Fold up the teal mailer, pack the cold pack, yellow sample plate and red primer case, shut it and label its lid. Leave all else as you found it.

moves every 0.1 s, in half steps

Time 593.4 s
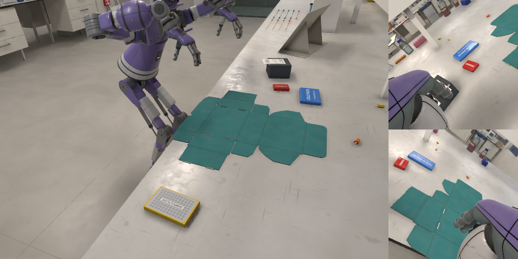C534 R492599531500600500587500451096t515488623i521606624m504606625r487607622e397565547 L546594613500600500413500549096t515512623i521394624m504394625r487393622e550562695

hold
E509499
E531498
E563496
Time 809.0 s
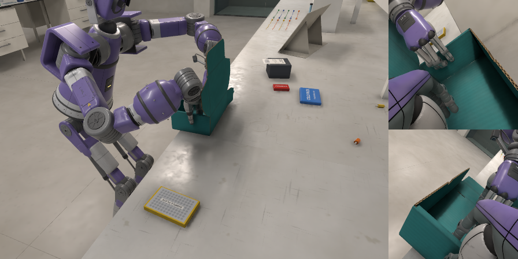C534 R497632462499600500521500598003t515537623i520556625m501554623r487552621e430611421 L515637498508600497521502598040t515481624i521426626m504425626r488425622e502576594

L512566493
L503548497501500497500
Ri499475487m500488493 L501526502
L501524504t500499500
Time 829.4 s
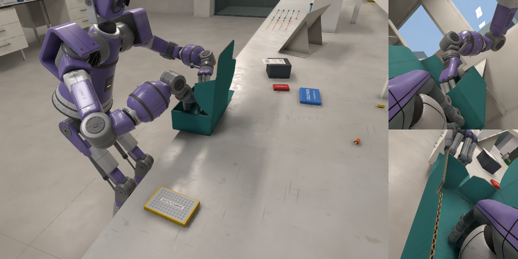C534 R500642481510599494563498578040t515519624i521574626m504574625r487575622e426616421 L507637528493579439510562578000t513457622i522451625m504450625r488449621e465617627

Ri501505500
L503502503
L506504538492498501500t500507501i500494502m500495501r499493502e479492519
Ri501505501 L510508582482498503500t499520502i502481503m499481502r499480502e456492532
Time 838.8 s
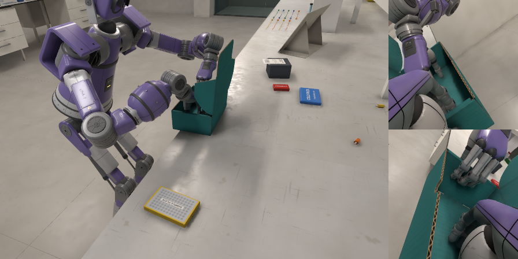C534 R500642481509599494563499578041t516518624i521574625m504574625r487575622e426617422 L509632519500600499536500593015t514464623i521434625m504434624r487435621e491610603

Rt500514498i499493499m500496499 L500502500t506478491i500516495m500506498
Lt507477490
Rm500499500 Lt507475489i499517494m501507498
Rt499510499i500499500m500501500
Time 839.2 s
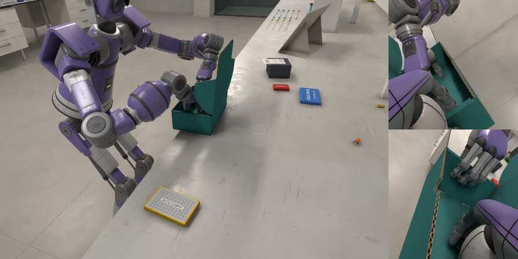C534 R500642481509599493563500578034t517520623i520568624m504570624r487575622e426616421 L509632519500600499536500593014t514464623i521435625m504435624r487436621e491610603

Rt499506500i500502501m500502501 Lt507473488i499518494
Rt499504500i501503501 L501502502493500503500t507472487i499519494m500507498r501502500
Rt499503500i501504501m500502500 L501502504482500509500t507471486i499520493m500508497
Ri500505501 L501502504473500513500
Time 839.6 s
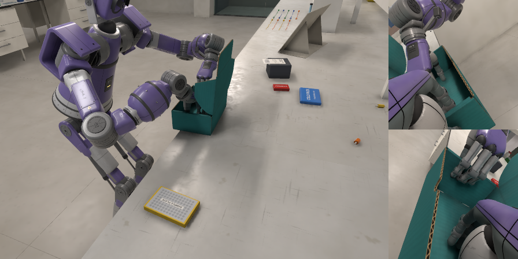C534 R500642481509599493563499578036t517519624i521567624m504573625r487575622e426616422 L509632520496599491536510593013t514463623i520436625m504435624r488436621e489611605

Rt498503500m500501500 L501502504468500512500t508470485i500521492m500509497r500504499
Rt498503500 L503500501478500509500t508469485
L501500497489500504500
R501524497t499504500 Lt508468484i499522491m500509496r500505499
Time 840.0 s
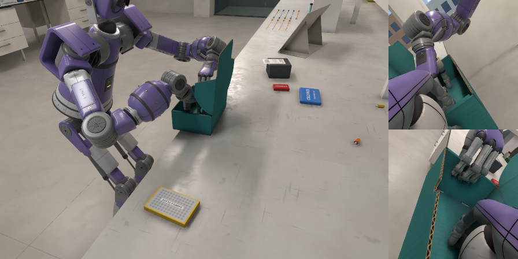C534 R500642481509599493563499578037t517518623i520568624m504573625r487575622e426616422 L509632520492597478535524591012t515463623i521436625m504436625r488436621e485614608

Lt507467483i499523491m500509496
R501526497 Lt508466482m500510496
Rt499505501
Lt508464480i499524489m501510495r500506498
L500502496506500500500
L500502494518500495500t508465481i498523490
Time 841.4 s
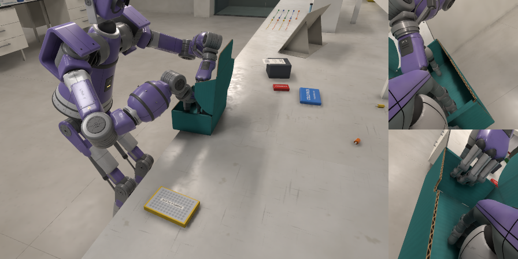C534 R500642481510599494563499578038t517519624i521570625m504574625r487575622e426617421 L508632519503600505536494593013t515465624i521438624m504438623r487439621e492609601

R502500499500500500500t498504500m500499500 Lt508463480i499519493m500506498
R500486500503500501500t498506500i500502500
R499466503504496500500t499499500i500504500m500501500
R509438501508490503500t500497501i500502500m500501500
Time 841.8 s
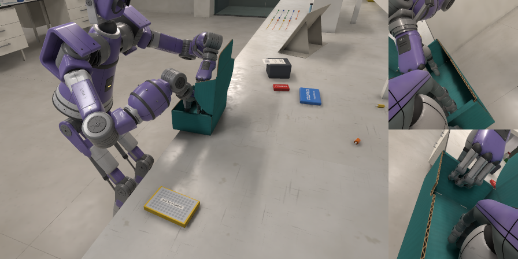C534 R500639481509599495563499578035t515523624i521572625m504574625r487575622e427615421 L509632519503600505536494593013t516465624i521438624m504437623r487439621e492609601

R519434499510488505500
R513466499
R504490499 Lt507464480i499518493r500503499
R500502500500498500500
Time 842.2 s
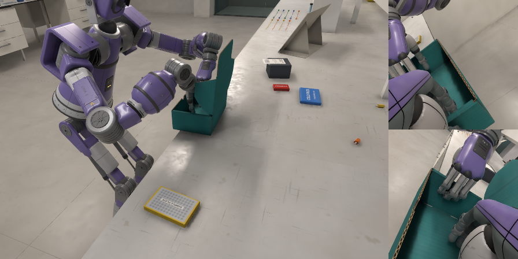C534 R502630481507600500558496581040t515519625i521574625m504575625r487575622e431612422 L509632519503600505536494593013t516465624i521438624m504437623r487439621e492609601

hold
Lt507463480i500519493
R502500499 L502500499500500500500
hold
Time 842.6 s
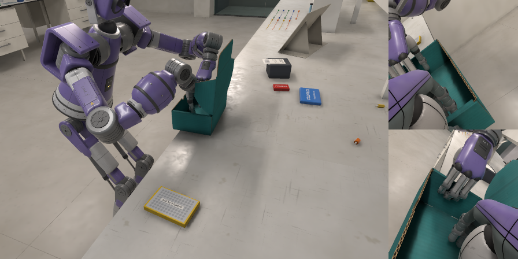C534 R502630481507600500558496582040t515519625i521574625m504575625r487575622e431612422 L509632519503600504537495593013t516465624i521438624m504438623r487439621e492609601

R500500500
L500502500
hold
R498510501497502499500
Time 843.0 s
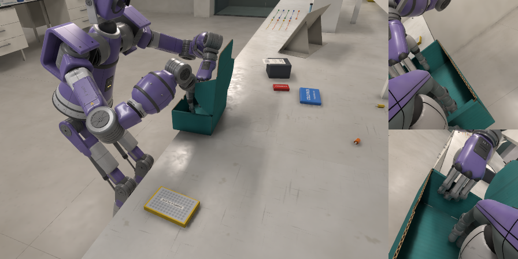C534 R502630481507600499558496582040t515519625i521574625m504575625r487575622e431612422 L509632519503600504537495593013t516465624i522438624m504438623r487439621e492609601

R490534502494508496500
R488538502494510496500 Lt506464481i498518493m500505499
R506490498503498501500
R526444501509486507500
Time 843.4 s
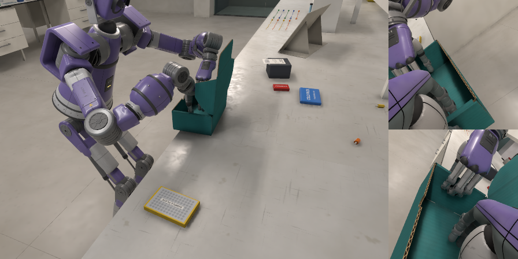C534 R502632481508600499559497581040t515519625i521574625m504575625r487575622e430613421 L509632519503600504537495593013t516465624i520438624m504437623r487439621e492609601

R539428513514484508500
R546436530511486506500
R546452547506490504500
R544466560503496501500
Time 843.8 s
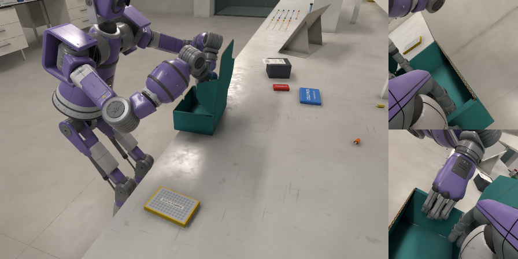C534 R512619489503600506551493586040t515519625i521574625m504575625r487575622e443606428 L509632519503600504537495593013t516465624i520438624m504438623r487439621e492609601

R546476570
R545486573
R539500575
R531512563
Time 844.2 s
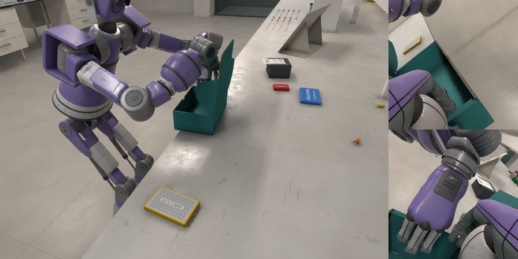C534 R520618504503600506551493586040t515519625i521574625m504575625r487575622e454603439 L509632519503600504537495593013t516465624i520438624m504437623r487439621e492609601

R516510537
Lt506465482r501502500
hold
hold
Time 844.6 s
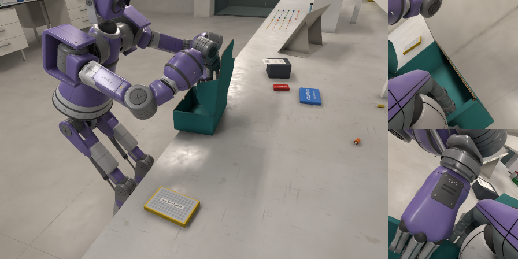C534 R522619507503600506552493585040t515519625i521574625m504575625r487575622e456603443 L509632519503600504537495593013t516465624i520438624m504438623r488439621e492609601

hold
hold
R499500503
R499498503
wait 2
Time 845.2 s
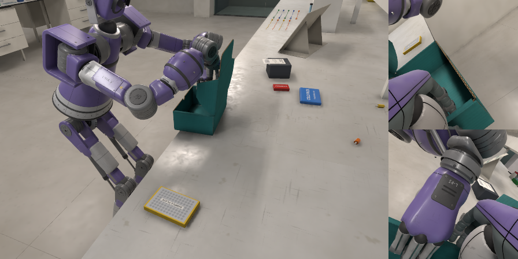C534 R521618507503600506552493585040t515519625i521574625m504575625r487575622e456603443 L509632519503600504537495593013t516465624i520438624m504438623r488439621e492609601

Lt505465482i501517494r500503499
hold
R498506501500496500500
R497516503500492500500
R500522504500490500500
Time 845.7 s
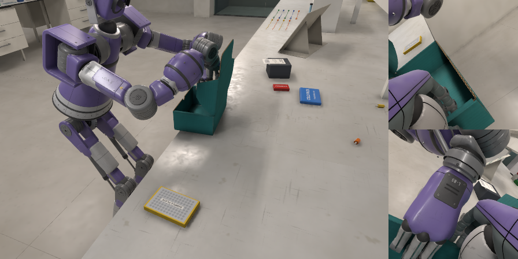C534 R521620508503600506549493587040t515519625i521574625m504575625r487575622e456604443 L509632519503600504536495593013t516465624i522438625m504438623r487440621e492609601

R501520502
R500520500
R500520500
R502522499
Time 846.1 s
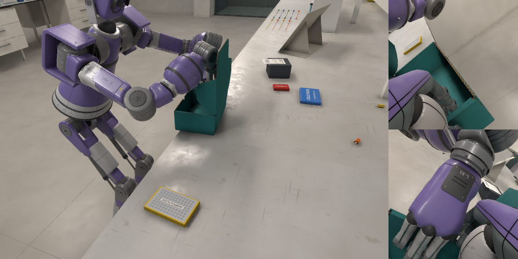C534 R521623508504600506547493588040t515519625i521574625m504575625r487575622e455606443 L508632519503600504536495593013t517465624i522437625m504437624r487440621e492609601

R501524497 Lt504467483m500504499
R501526497
R503526497
hold
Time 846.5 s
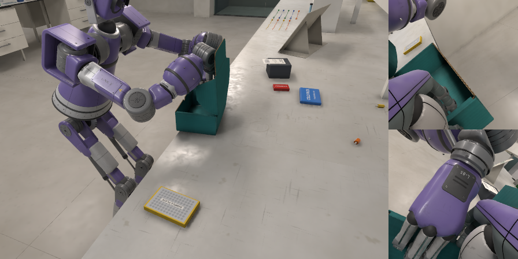C534 R521623509505600508546491588040t515519625i521573624m504575625r488575622e455607443 L508632519503600504536495593013t517464624i522436625m504437624r487440621e492609601

Ri500502501 Lt503468483
hold
Ri500502502
hold
R502528495i500503502
R502532495r500500499
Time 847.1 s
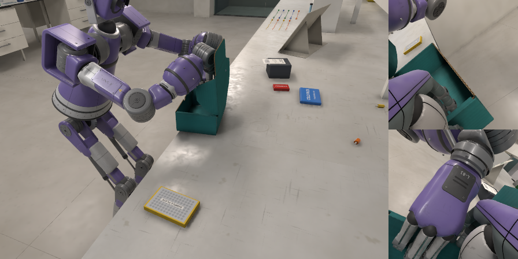C534 R521623509505599509546490588040t515519625i521573625m504575625r488575622e455607443 L508632519503600504536495593013t517464624i522436625m504437624r487440621e492609601

R502534495
Ri500504501
Rr499501500
R503534497i500504501
hold
Ri500505501 Lt502468483m501505498
Rr499501501
hold
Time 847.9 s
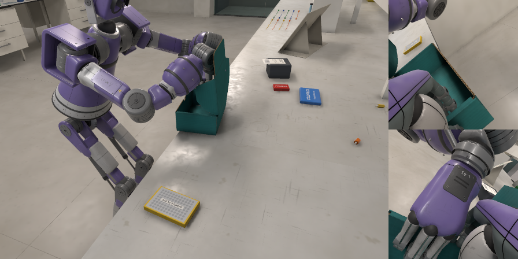C534 R521623509506599509546489588040t515519625i521573625m504575625r487576622e455607443 L508632519503600504536495593013t517464624i522436625m504437624r487440621e492609601

hold
R503538497 Lt502467482i498519493
R503540497i501506502
R502542495
hold
Lt503466481i501520493m500506498
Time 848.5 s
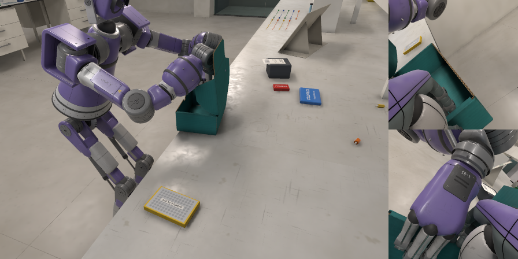C534 R521623509507599509546489588040t515519625i520573625m504575625r487575622e454607443 L508632519503600504536495593013t516464623i519436625m504437624r487440621e492609601

Ri502507502
Rr500499500
hold
Ri502508502r499499499
hold
R503540497
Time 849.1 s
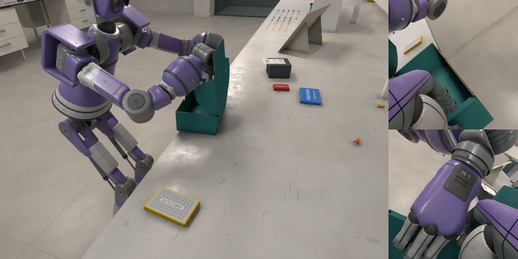C534 R521623509507599509546489588040t515519625i521573625m504575625r488574621e454607443 L508632519503600504536495593013t516464623i522436625m504437624r487440621e492609601

R504530494491502510500 Lt502467482
R504520494r499501500
R504510494491502510500
R505500496491502510500
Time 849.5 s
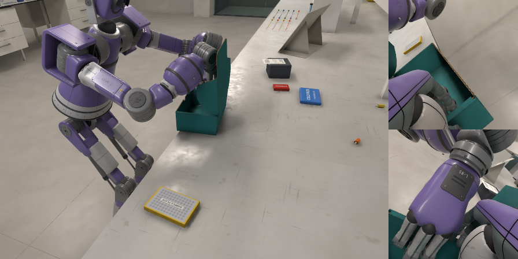C534 R521623508503600507546492588041t515519625i523576626m504575625r487575621e455606443 L508632519503600504536495593013t516464623i522436625m504437624r487440621e492609601

R505490496492502507500r500500501
R504482499495502504500i499503500
R500484500i498496499
R500494500498502501500i499494498r501500500
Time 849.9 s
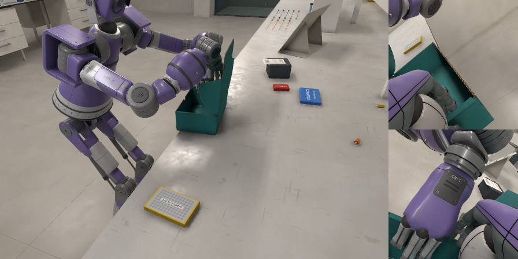C534 R521620507500600504547497588043t515519625i522580627m504575625r487575622e458603444 L509632519503600504536495593013t516464623i522437625m504437624r487440621e492609601

hold
Ri500497499
L500502500500500500500
L499500503491498504500
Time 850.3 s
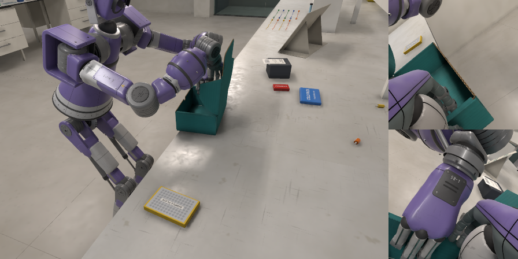C534 R521620507500600503548497588040t515519625i521574625m504575625r488575622e458602444 L509632519502600504536496593013t516464623i522437625m504437624r487440621e492609601

L499500503481496507500
L498500505476496509500
L498500505475496507500
L500500504475496507500t501469484r501504498
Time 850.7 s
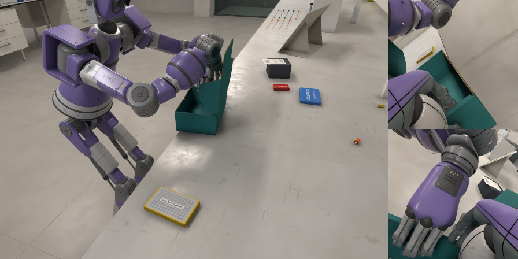C534 R521620507500600503548497588040t515519625i521574625m504575625r488575622e458602444 L508631519497599487533513594012t516463623i522436625m504436624r487438622e487612607

L499500503476496509500
L501500502485498506500
Li498522491m501508497
L500500500498500501500t502469483i498523490m501509496
